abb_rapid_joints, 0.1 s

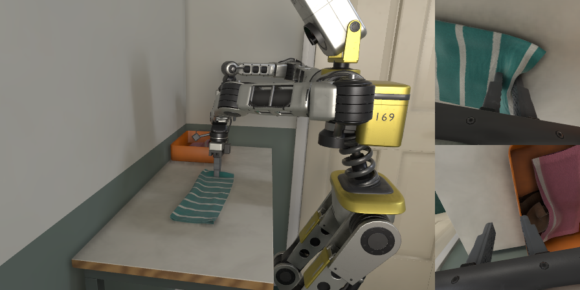R joints 115 73 -112 102 -83 91 -64, 412 -387 976, 0 0 -100, 100 4 0, 39. L joints 87 -20 -114 56 -80 75 75, 411 -134 814, 0 10 -99, 0 -99 -10, 16. Torso joints 385. Base. Camera 207 968 1227, 18 -95 -26, -98 -19 2
T_ROB_R: MoveAbsJ [115.2,73.0,-111.7,102.0,-82.7,91.2,-64.5], vmax, fine, tool0;
T_ROB_R: g_MoveTo 38.8;
T_ROB_L: MoveAbsJ [87.4,-20.3,-114.1,56.3,-80.4,75.0,75.4], vmax, fine, tool0;
T_ROB_L: g_MoveTo 16.4;
Set_torso [385.4];
Set_base [0.0,0.0,0.0];

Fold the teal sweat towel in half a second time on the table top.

T_ROB_R: MoveAbsJ [115.2,72.9,-111.6,101.9,-82.6,91.3,-64.5], vmax, fine, tool0;
T_ROB_L: MoveAbsJ [87.2,-20.2,-114.7,56.2,-80.4,75.6,75.2], vmax, fine, tool0;
T_ROB_L: g_MoveTo 7.9;
Set_base [0.1,0.1,0.0];
